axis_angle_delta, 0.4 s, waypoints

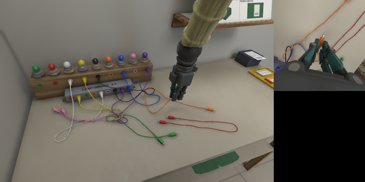R 562 -569 883, -1 0 -100, -83 56 1, 11. Base. Camera 371 -55 1351, 48 -58 -66, -75 -66 4

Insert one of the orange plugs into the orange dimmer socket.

position: 9.0 8.0 1.0; rotation: 0.02 -0.01 1.00 28.6; gripper: 0.0
base: 0.0 0.0 0.0
